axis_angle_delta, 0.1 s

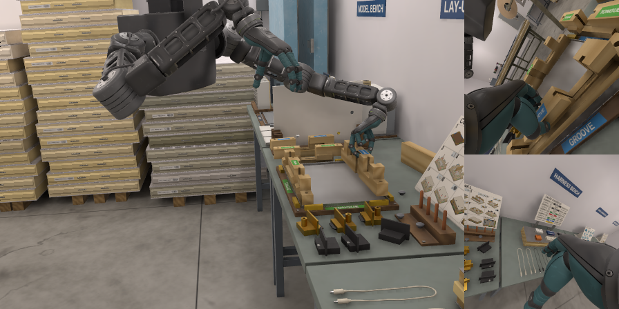R 581 -258 484, 0 0 -100, 100 0 0, 96, tips 15 -12 123, 21 106 124, 4 106 125, -13 107 122. L 549 381 125, 26 -31 -91, 77 63 0, 24, tips 16 -29 123, 23 -68 125, 5 -67 125, -11 -44 56. Base. Camera 1168 -1196 657, -59 75 -30, 80 60 -6

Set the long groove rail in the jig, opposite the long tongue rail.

right position: 0.0 0.0 0.0
left position: 0.1 0.1 -0.4; rotation: -0.87 -0.21 -0.45 1.1; gripper: 0.9; thumb: 0.3 -3.6 -1.7; index: -0.2 1.9 -0.7; middle: 0.0 2.1 -1.0; ring: 0.0 0.0 0.0
